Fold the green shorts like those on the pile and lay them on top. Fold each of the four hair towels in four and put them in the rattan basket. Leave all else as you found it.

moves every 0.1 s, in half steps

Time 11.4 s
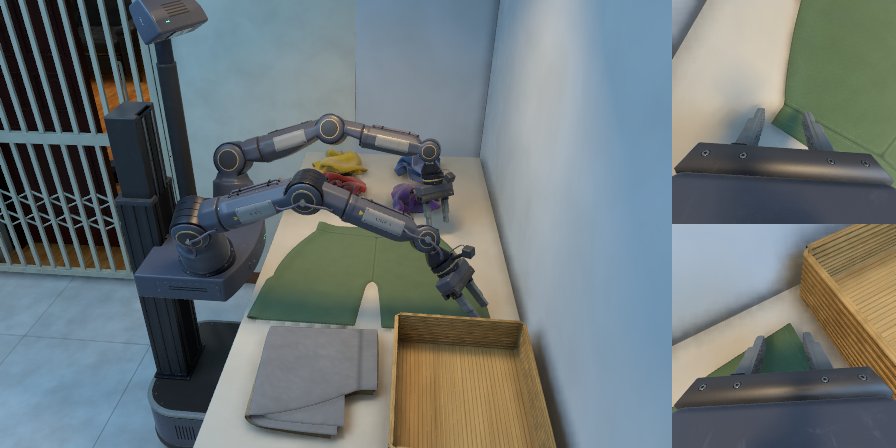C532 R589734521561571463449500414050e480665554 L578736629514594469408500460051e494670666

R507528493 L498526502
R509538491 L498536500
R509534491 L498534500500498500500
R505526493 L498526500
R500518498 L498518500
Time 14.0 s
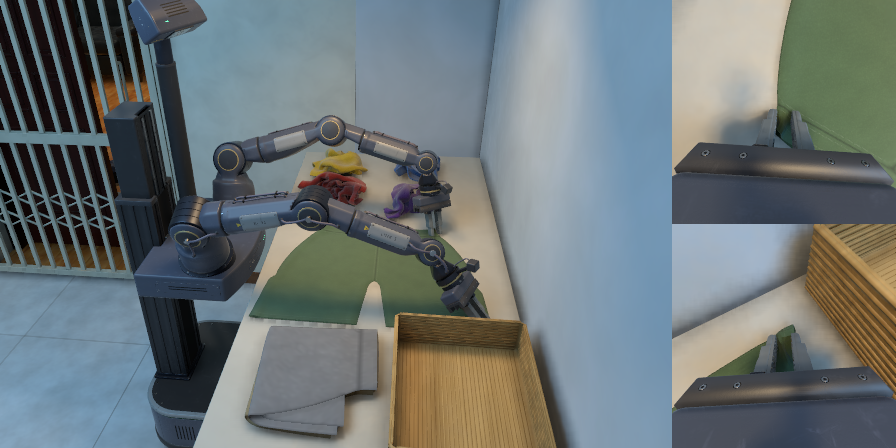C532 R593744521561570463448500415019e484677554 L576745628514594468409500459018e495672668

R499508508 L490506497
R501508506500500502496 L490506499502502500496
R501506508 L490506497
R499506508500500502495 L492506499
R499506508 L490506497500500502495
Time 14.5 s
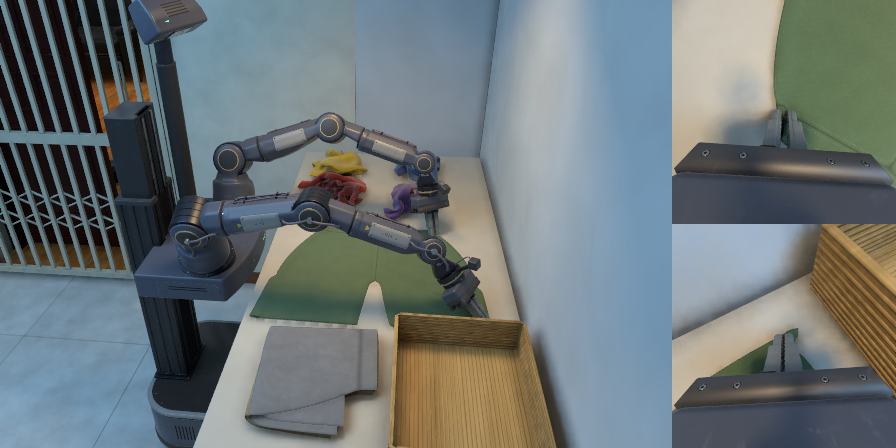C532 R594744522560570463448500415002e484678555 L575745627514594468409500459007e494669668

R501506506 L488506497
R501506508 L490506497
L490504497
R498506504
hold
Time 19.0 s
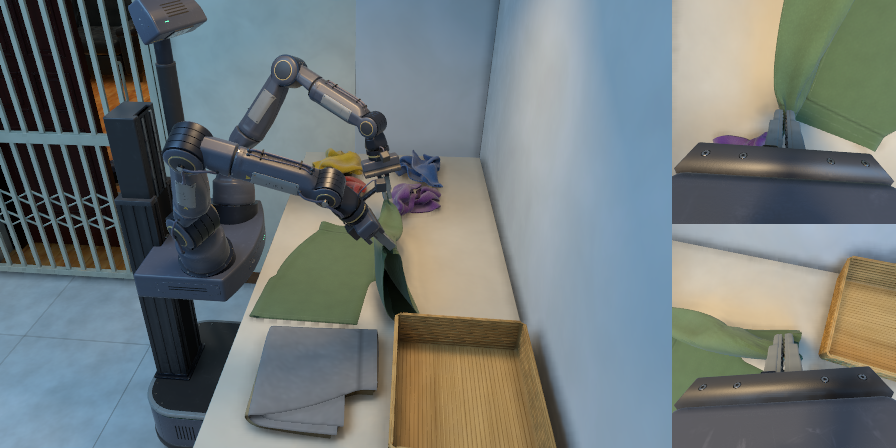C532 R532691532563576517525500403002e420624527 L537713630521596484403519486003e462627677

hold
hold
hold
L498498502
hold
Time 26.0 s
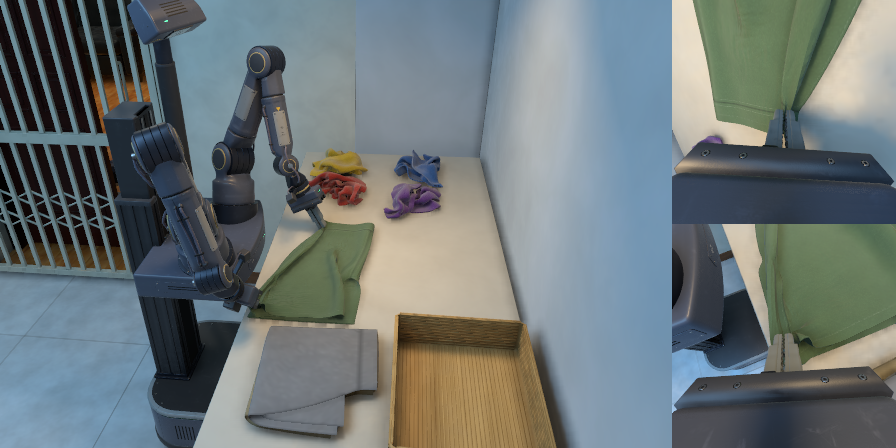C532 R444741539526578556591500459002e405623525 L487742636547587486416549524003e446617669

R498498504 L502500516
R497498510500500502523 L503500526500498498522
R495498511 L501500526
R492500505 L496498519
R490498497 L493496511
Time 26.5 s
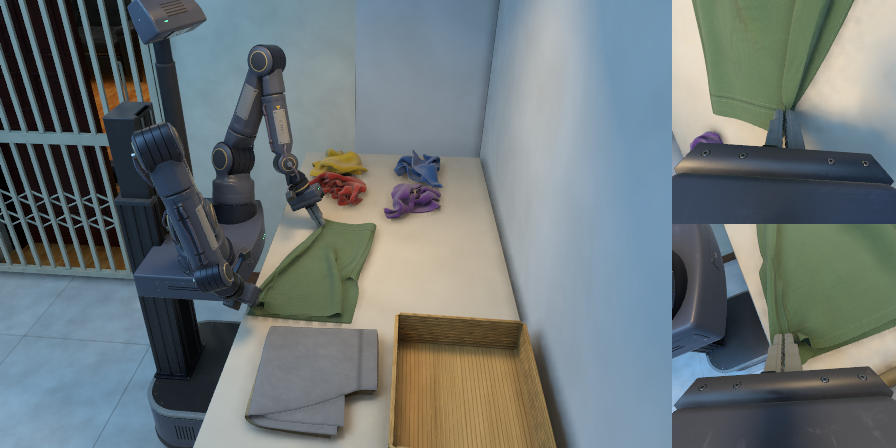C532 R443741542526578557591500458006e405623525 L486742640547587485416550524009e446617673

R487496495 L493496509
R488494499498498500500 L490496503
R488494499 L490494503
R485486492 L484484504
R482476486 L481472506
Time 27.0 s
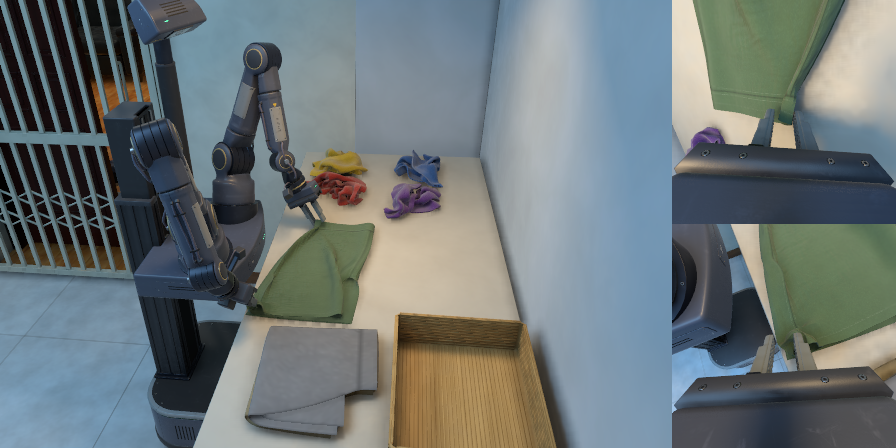C532 R440739540525579556591500459025e403621528 L483739641548587486417550524025e443616674

R480472482 L477466509
R482472484500502500505 L479468508502500500505
R495470489496504502500 L489470509502498504500
R508468495493508507500 L499468506501496508500
R514466500489510507500 L505468506501496510500
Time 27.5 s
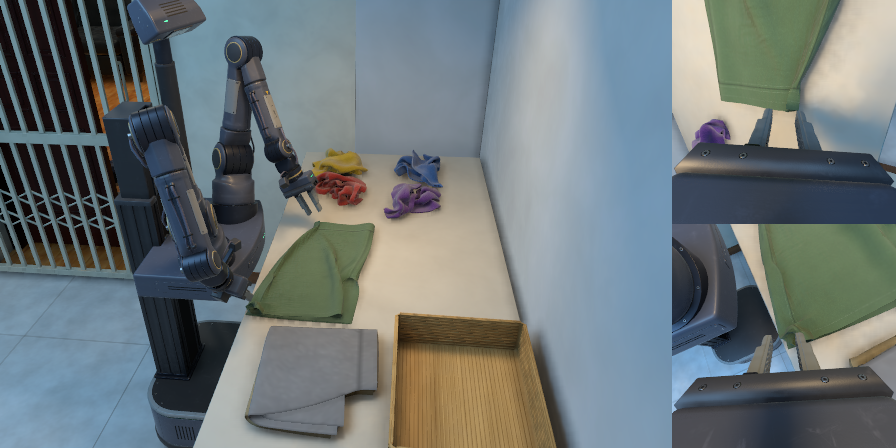C532 R439731536525581553589501455030e400617537 L481731642545588487415547522030e428613681

R516466500489510509505 L505470506501498510505
R522454498487514511500 L505460508504496514500
R526440495483518514505 L507448509504494518505
R530430495480522516500 L507438509504494522500
R530430497480522516505 L507438509502494522505
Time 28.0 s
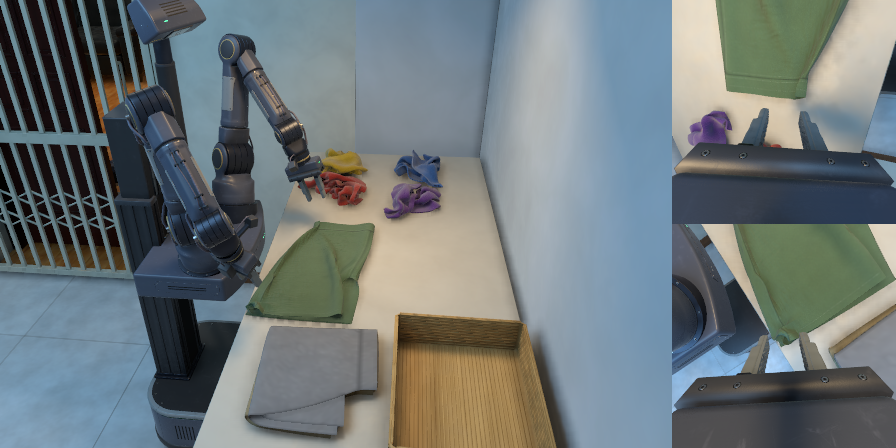C532 R445717535521591536581504442045e394612555 L483718644533594492408534520045e421614692

R530430497480522516500 L507438507502494522500
R528432495480522516505e484498558 L505440510504494522505
R530430495480522518500e491500549 L507436509504494522500
R530430495482522518505e498500536 L509438509504494520505
R528430495482522516500 L509438509504494520500
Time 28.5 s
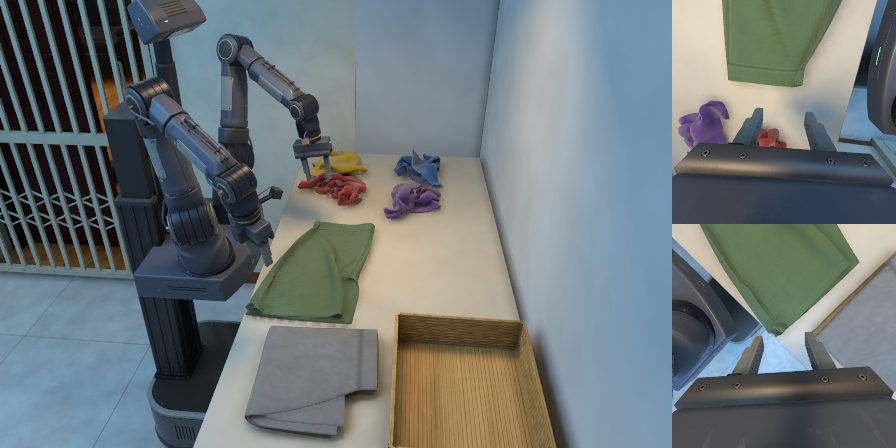C532 R453699534511598516568504427055e390612569 L485702646515599496402515515055e419615695

R528428495480522516505 L507438509504492520505
R528428495480522516500 L507436509504492522500
R526432497482520516500e519498506 L507440509504494520500
R518456498487514509500 L505460506504496514500
R506480499494506505500
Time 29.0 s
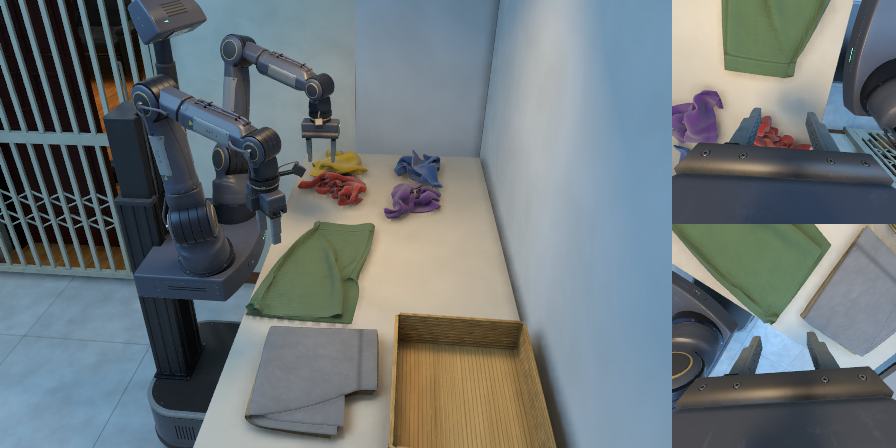C532 R459684533500600500555499417060e392611572 L487689648499600500401499510060e423614691

L498498500
hold
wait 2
R500500500
hold
R500500498
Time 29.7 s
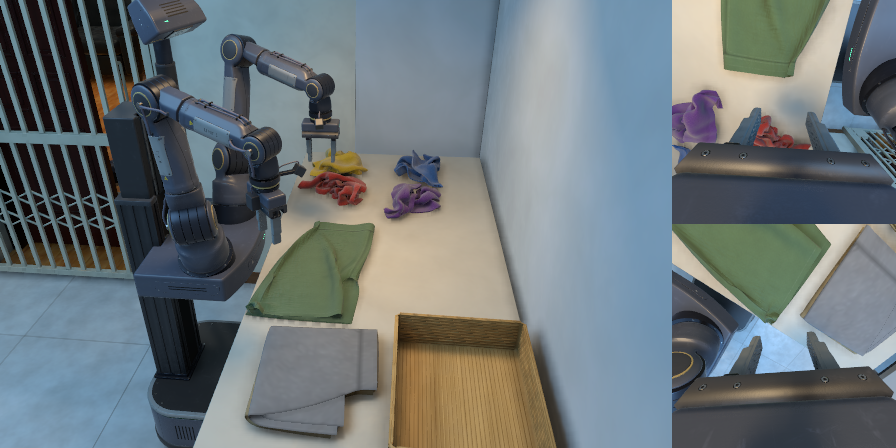C532 R459684533500600500555500417060e393611572 L487689648500600500401500510060e423614691

hold
R498500500
hold
R498506502500500500496 L502506500500494500500
R499522506 L508520497498480500500
R499536508500502500492 L511534495498468500497
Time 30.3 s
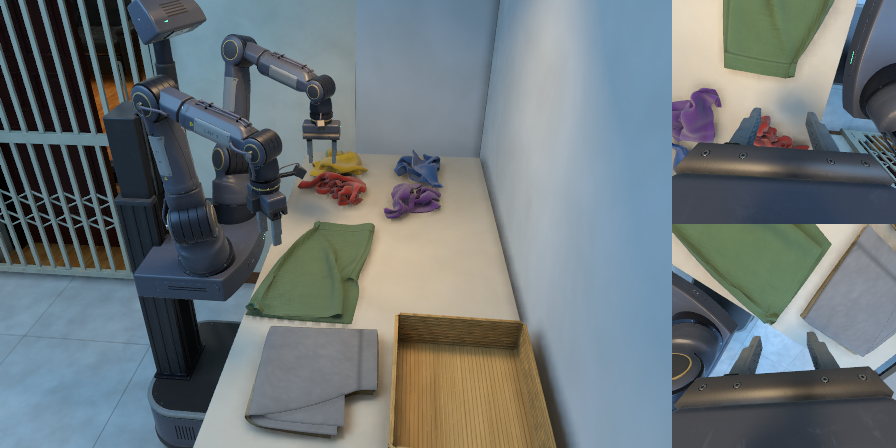C532 R459686533500600500555500417060e393611571 L488691648500600500400500504060e424614690

R499540508 L511538495498464502500
R499540508500502500488 L511540495498464502500
R499542510 L513540493498464500500
R499540510500502500496e509498493 L513538493500464500500
R499540510 L511538495500464502500
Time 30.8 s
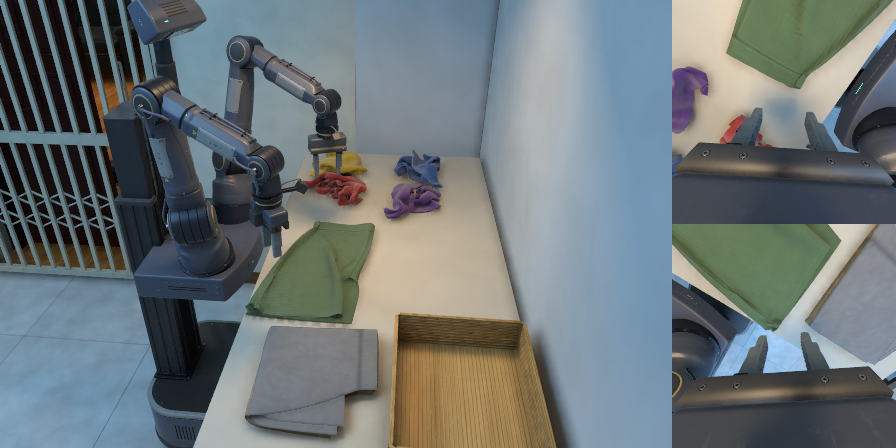C532 R459697536500600500554500416044e394611569 L491701646499600498404498472057e430614685

R499540510500502498497 L513538494498464502497
R501540510500502498500 L513538494498464500500
R499540510500502500496 L513538494498464500500
R499540508500502500500 L511538493498464500500
R499540508500502500496 L513538493498464500500
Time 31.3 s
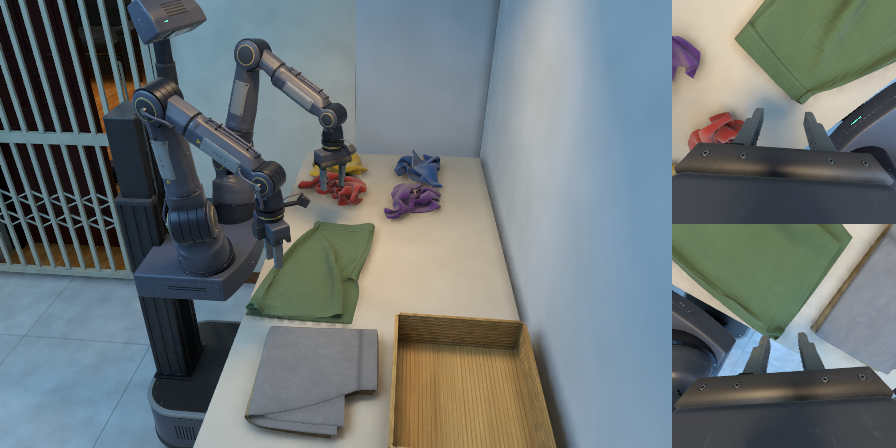C532 R460708538500600500552500415037e396611563 L495712644498600496418496442054e436614679

R499540508 L513538494498464500500
R499538510500502500496e513504470 L513538494498466502496
R499538510e514504466 L511538495500466502500
R499540510500502500496 L513538494500464500495
R499540508 L513536493498464500500
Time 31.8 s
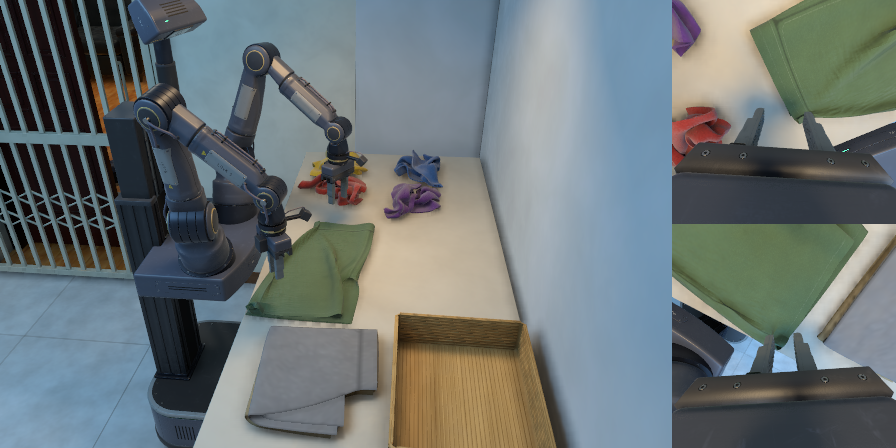C532 R460719540500600500551500414025e400612553 L499722643498600495441495420049e443616672

R499542508502502500496 L511538493498464500500
R501540510500502498500e495548366 L513538494498464502500
R501540508500504498497 L513538493498464502500
R501540510 L513538494498464500500
R499540510500502500496 L514538496498464500497
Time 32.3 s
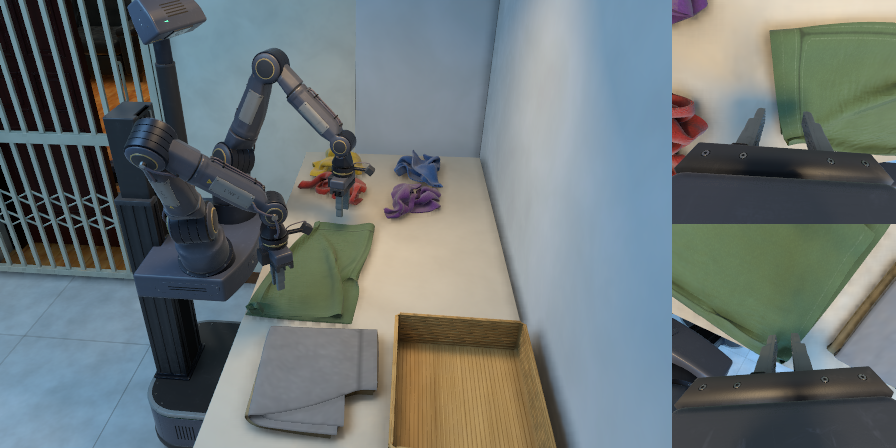C532 R460730542500600500549500413018e401623525 L503732641499600493470493405049e451619665

R499540510 L514538496498464500500
R497538508 L512536497498470500500
R494532505 L506530497500484500500
R492526499 L500524500
R490524497 L498522500
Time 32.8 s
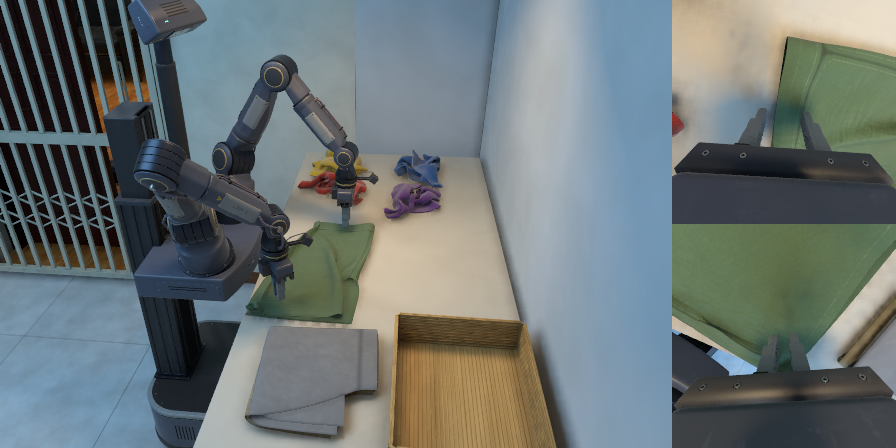C532 R460739543500600500549500413014e407629516 L505741640499600493490493401046e457623660

R490526497 L498524500
R490524497 L498524502
R492520499 L498518502
R494510499
hold
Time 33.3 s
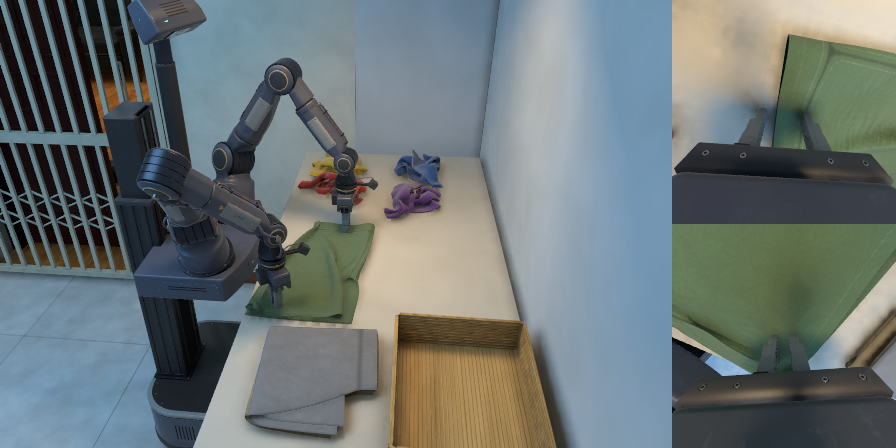C532 R458745543500600500549500413014e409632513 L505745640500600492489492401046e460625659

hold
hold
R487498495e488498501
R475498491
R466500488
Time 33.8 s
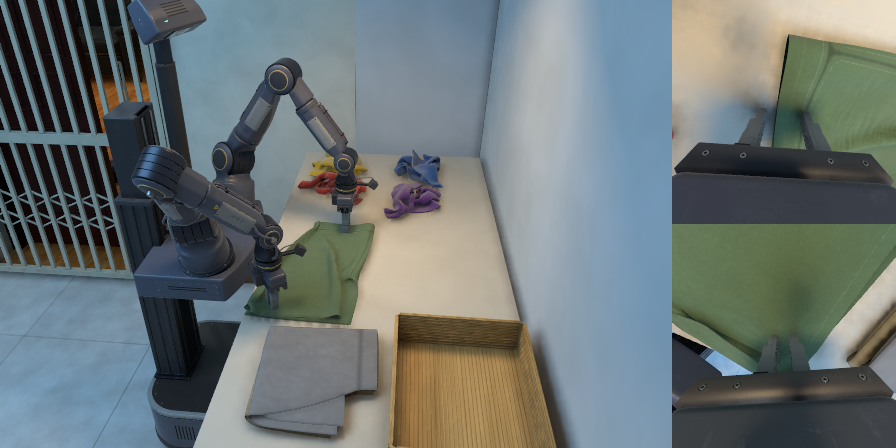C532 R455745541500600500549500413014e407631514 L505745640500600492489492401046e460625659

R468500487
R468500485500502500500
R468498485
R466498488
R466500488
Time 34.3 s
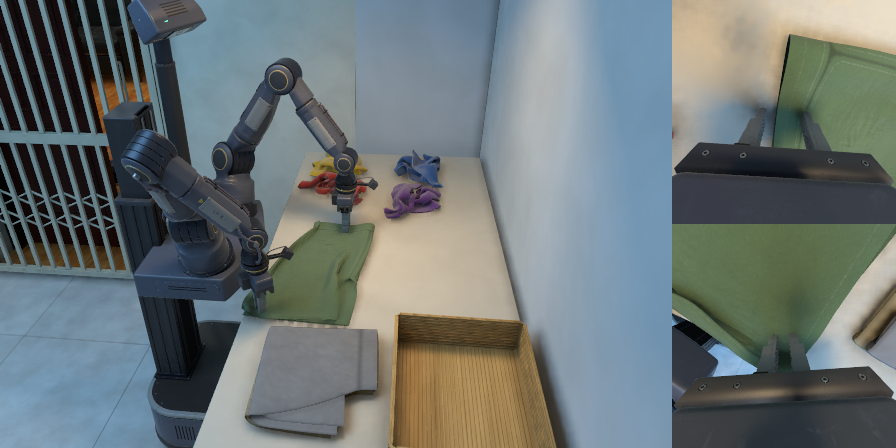C532 R447745538501600500548500412014e401626521 L505745640500600492489492401046e460625659

R468500487
R468500485
R468500485
R466500486
R466498486
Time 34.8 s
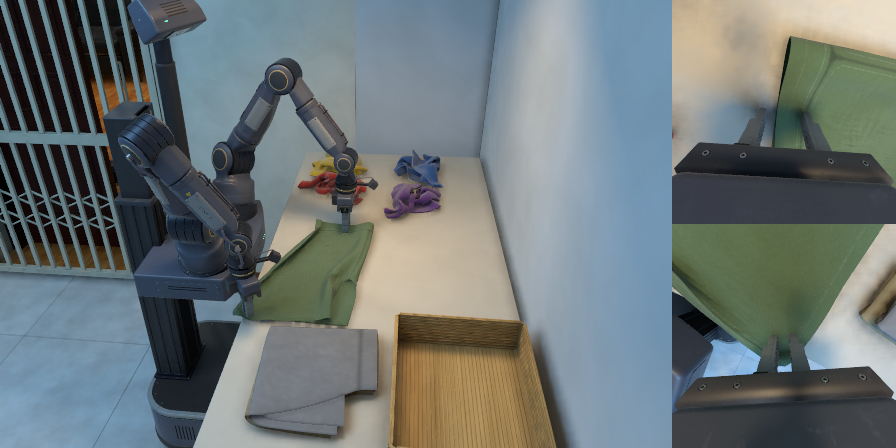C532 R439745534501600501548500412014e398621529 L505745640500600492489492401046e460625659

R466496486
R477484490 L498504502
R487468493500500502500
R495458494
R502454496498500500509
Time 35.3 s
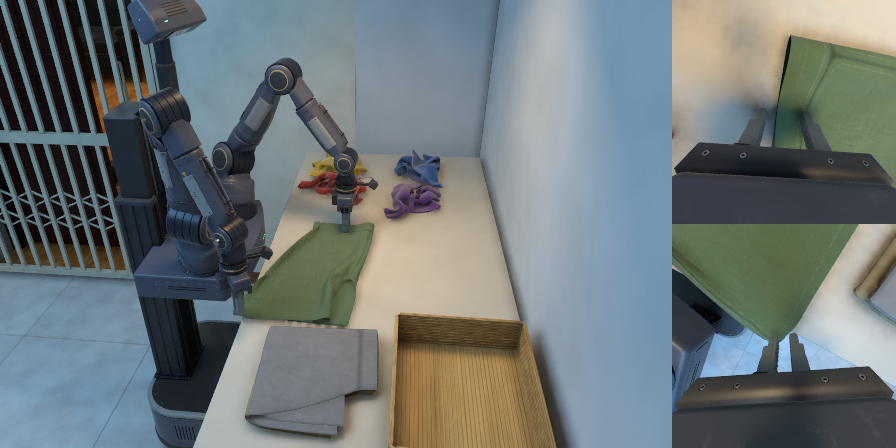C532 R435739531499600500548501412014e403613551 L505746640500600492489492401046e460625659

R517446506500510498500
R530434515500522498518e497492597
R538426520500530500500e497498597
R541426522500532500523e496504587
R541428522502530500500e496506571
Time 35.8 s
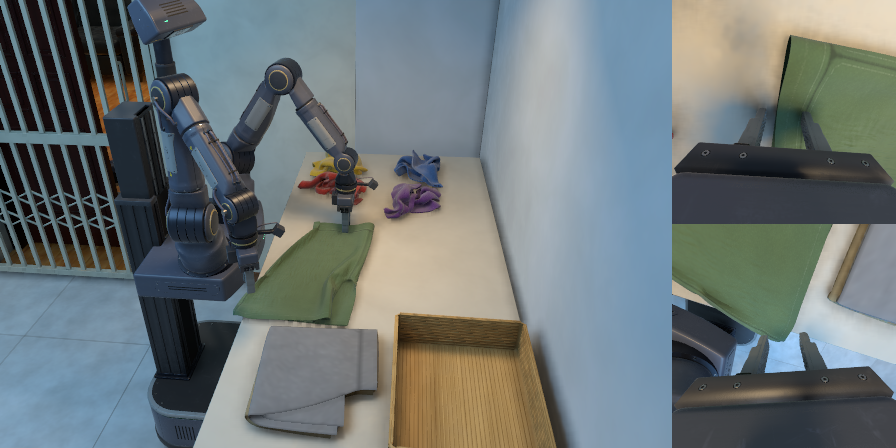C532 R444721535500600500528500404041e403611575 L505746640500600492489492401046e460625659

R540428520502530500509e499508563
R540426520502530500500e502510556
R536432518500528500500
R523456512500518500500
hold
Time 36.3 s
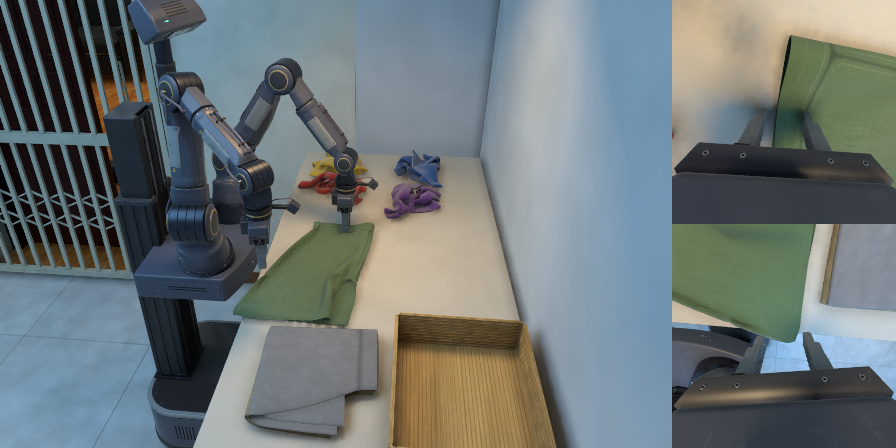C532 R452706539500600500507500400050e403613589 L505746640500600492489492401047e460625659

hold
hold
R530512499500504500497
R564526497500508500496e551492454
R582534495500510500500e569496450
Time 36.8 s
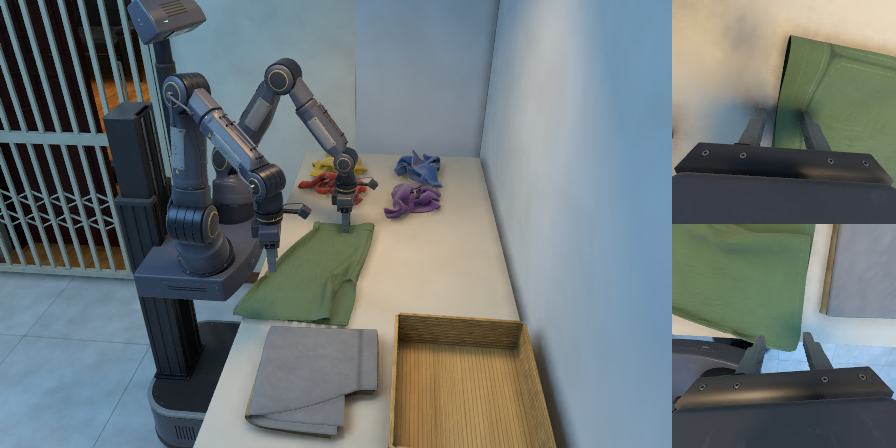C532 R461710539499600500504500400050e408612584 L505746640500600492489492401046e460625659

R584534495500510498500e576502461
R582530497500510498500e580510477
R582532497500510498496e587518490
R582532497500510498500
R578532497500510498500e595536520
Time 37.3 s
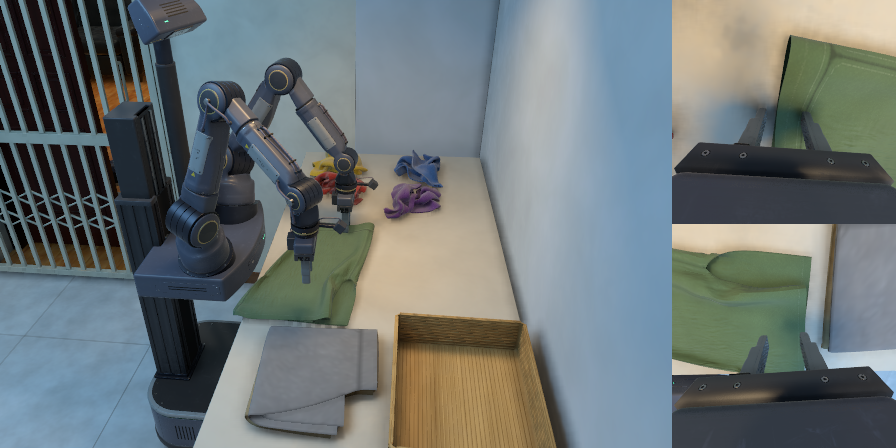C532 R482718537500600500495500400042e429616579 L505746640500600492489492401046e460625659

R564526499500508498500e609562575
R542516501e588564589
R518502502500500496500e542538550
R502498500500500496497
R498498500500500498500
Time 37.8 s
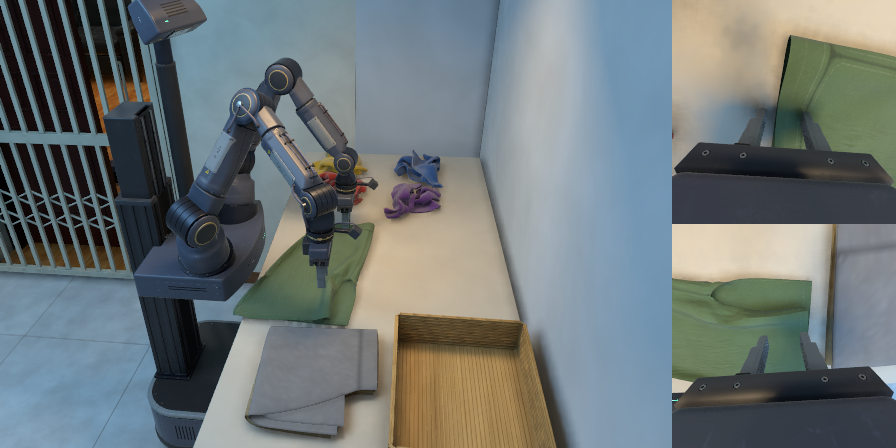C532 R490721537501600500492500400042e446626591 L505745640500600492489492401046e460625659

R498500500500500500497
hold
hold
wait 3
R500494500500498500500
R500486500498496498500
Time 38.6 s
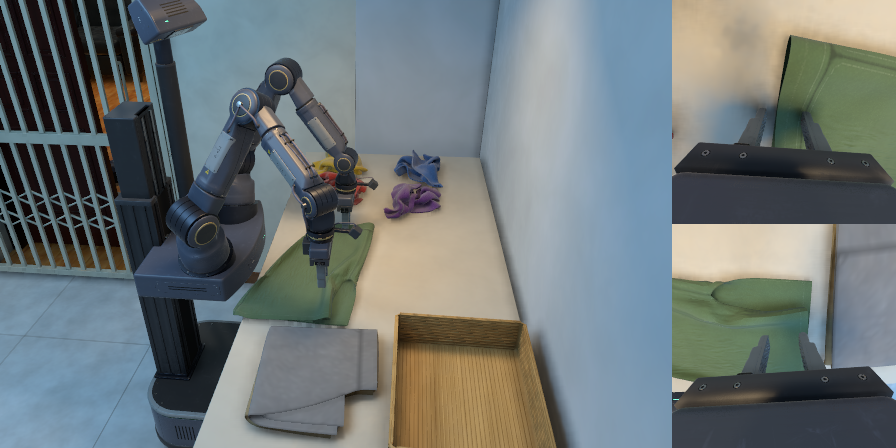C532 R490721537501600500493500400039e446626591 L505746640500600492489492401046e460625659

R502476502497494494500
R502466502497492492500
R502456500495490490500
R502450500495488489500
R502444502494486487500e445474494
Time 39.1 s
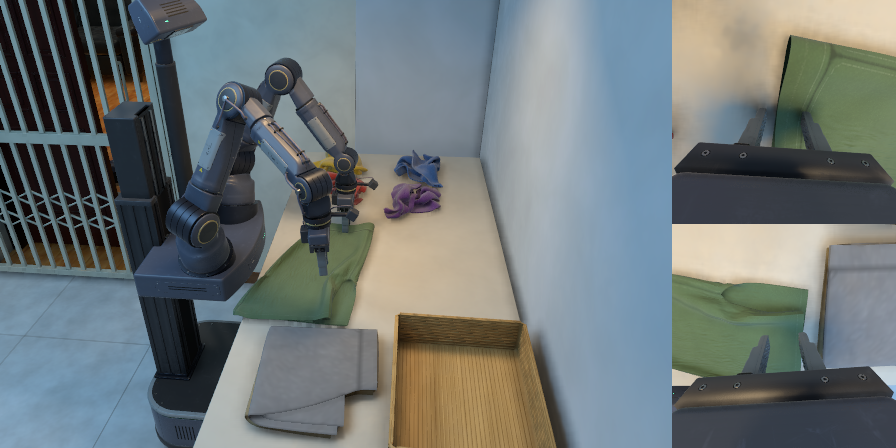C532 R491711537510599497501497400039e437622592 L505746640499600492489492401047e460625659

R500438500494484487500e438472489
R498434498494482487500e434472485
R494432497494480485500e429472480
R491434495494478485500e424474472
R487438493496478484500e424476464
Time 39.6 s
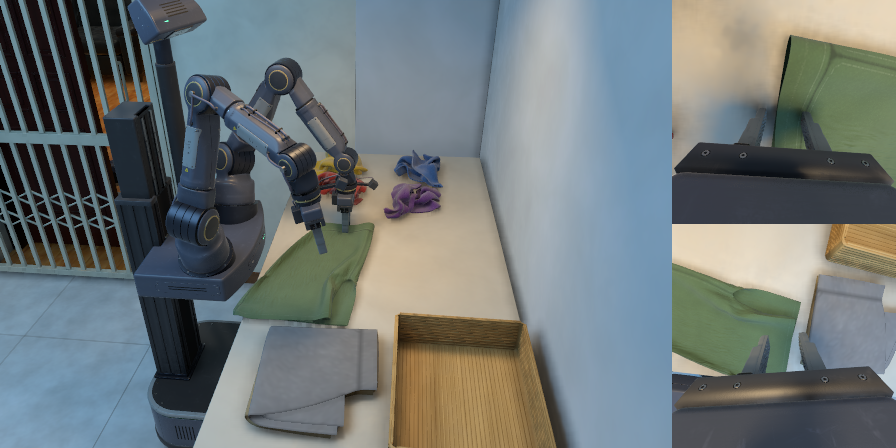C532 R490694537523597495518490402039e419615587 L505746640500600492489492401046e460625659

R487444491496478484500e425480456
R485450488498478486500e428484448
R484460486499476488500e435490437
R486472483499474490500e442494428
R490486485499474492500e449498421
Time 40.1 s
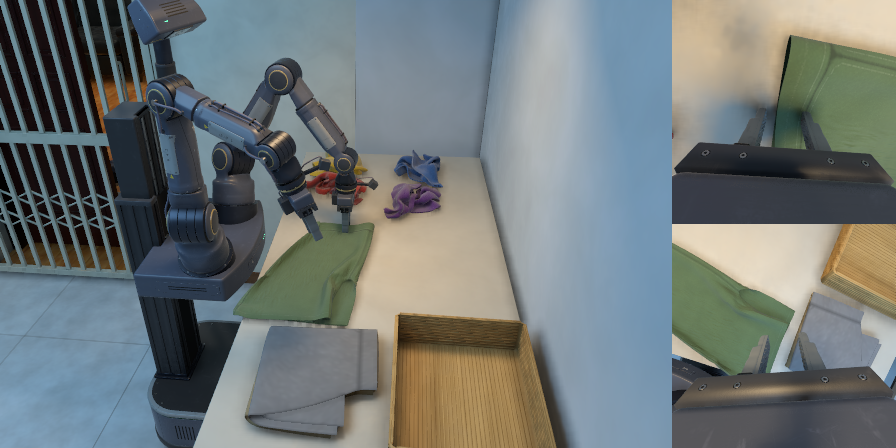C532 R486684533535594500537486408039e401611573 L505745640500600492489492401046e460625659

R494498485499474494500e461502416
R496510486502472498500e472508413
R501522490500470500500e486512411
R506534495500470504500e501514415
R510544501499468506500e515516420
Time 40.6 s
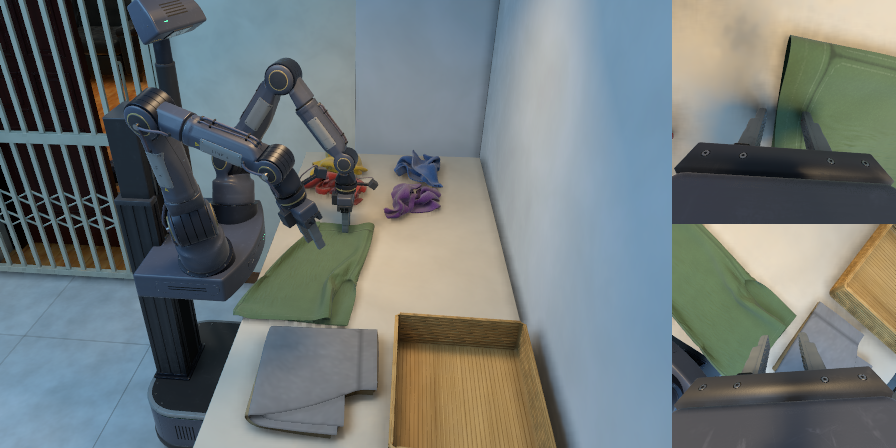C532 R487689530534594510560487421039e395613551 L505746640500600492489492401046e460625659

R513552505497468506500e526520427
R515558510495466509500
R516560518495466511500
R516560520493466511500
R517560524491466511500e556518464
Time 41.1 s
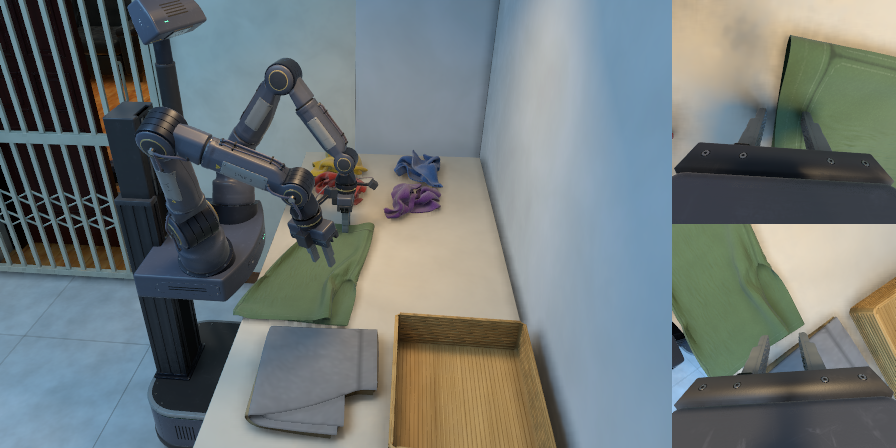C532 R492705533521597514582490444039e405618534 L505745640500600492489492401046e460625659

R515560527491466511500e562516477
R513556527489468511500e563514487
R511554525489468511500e561516491
R509548525487470511500e558514498
R507544523487472509500e555514502
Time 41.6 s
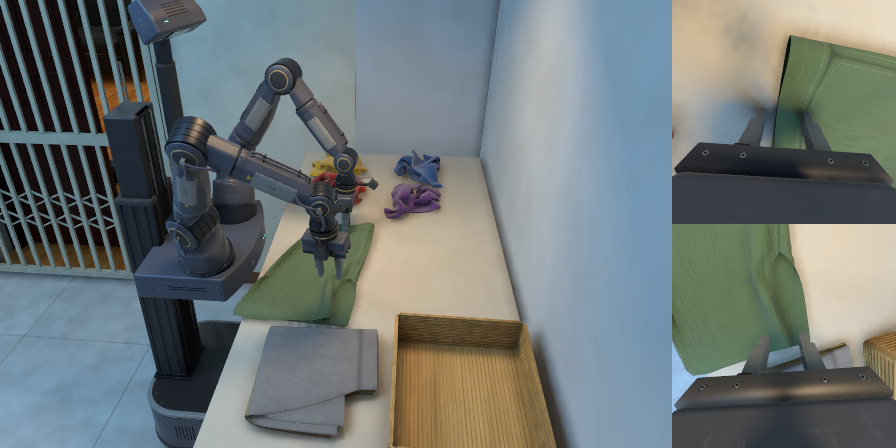C532 R495719540507599508595496470039e421622530 L505745640500600492489492401046e460625659

R506536521489476507500e547510507
R504532518491478507500e541508510
R504526516491482507500e535508510
R503520512492484505500e529506511
R501514510494488503500
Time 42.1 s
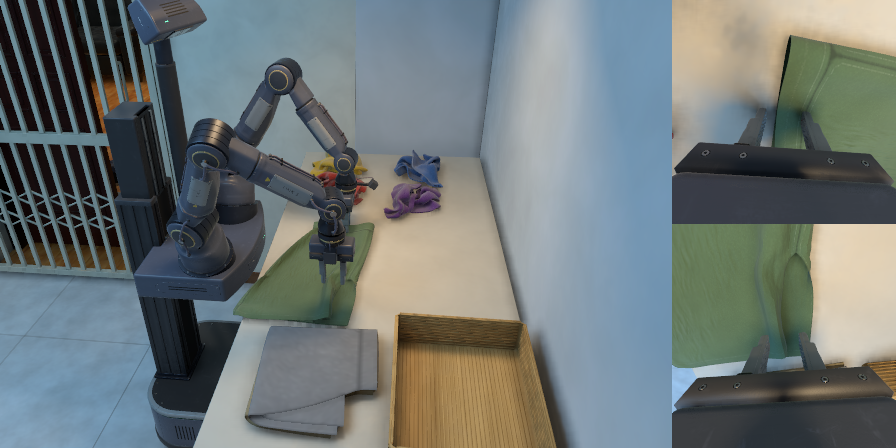C532 R496727543501600501599499487039e431624532 L505745640500600492489492401046e460625659

R501508508496492502500
R498504504
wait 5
R498498502
hold
hold
hold
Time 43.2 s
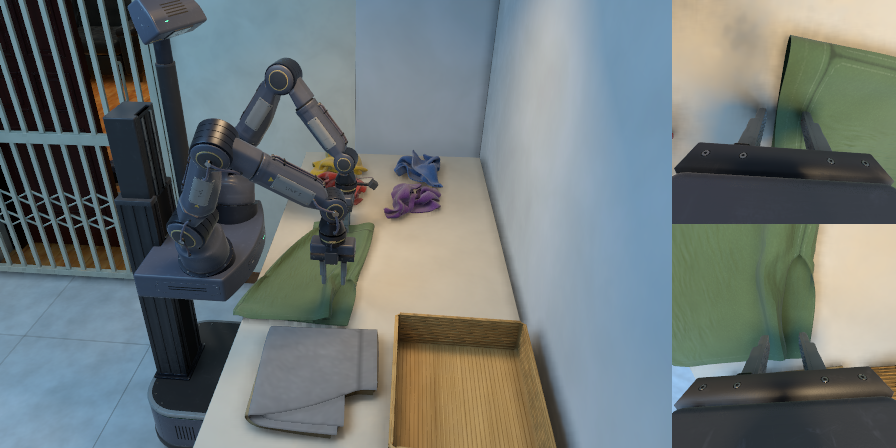C532 R496728544500600500599500489039e433625533 L505745640500600492489492401046e460625659

R492524503
R486552504
R484566502
R484564502
R488552501
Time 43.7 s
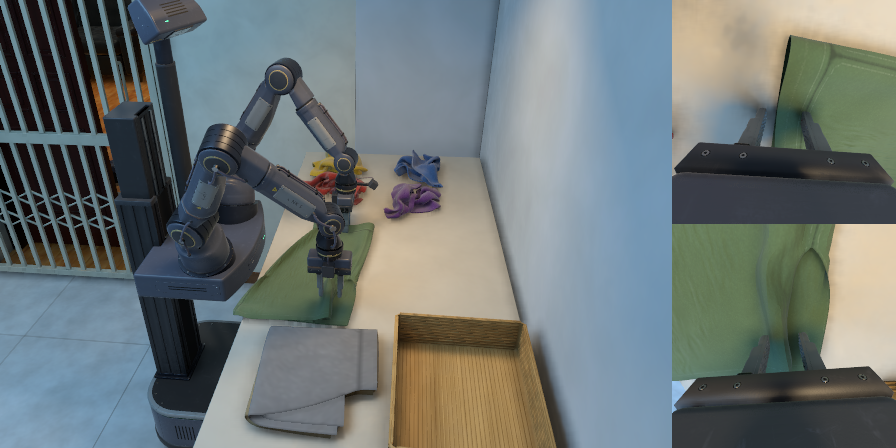C532 R494740544500600500599500489039e438628532 L505745640500600492489492401046e460625659

R494540503
R500520500
hold
hold
R498500502
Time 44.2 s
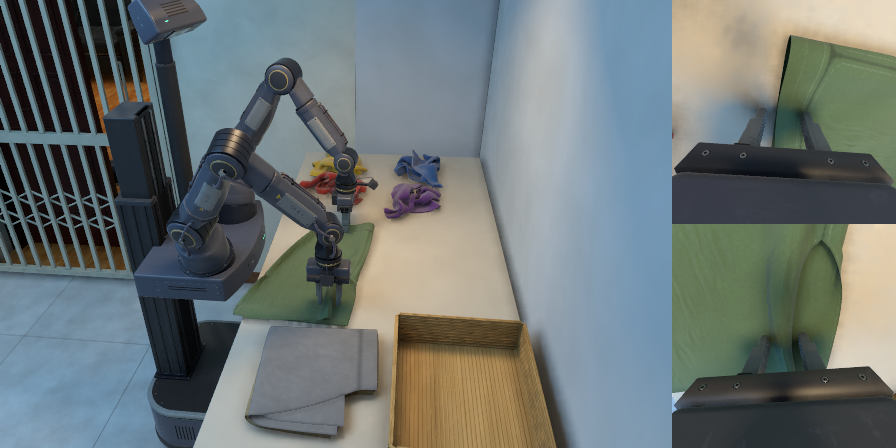C532 R493745544500600500599500489039e441630531 L505746640500600492489492401046e460625659

R498500502500500498494
hold
hold
hold
R500500500500500500494
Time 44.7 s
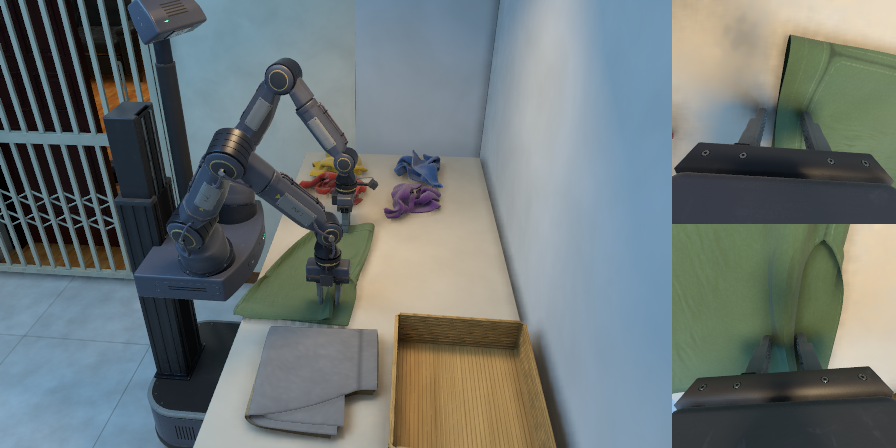C532 R493745545500600500599500489028e441630531 L505745640500600492489492401046e460625659

R502500500
R504500500500500500492
R506500499
R506500499500500500493
R506500499
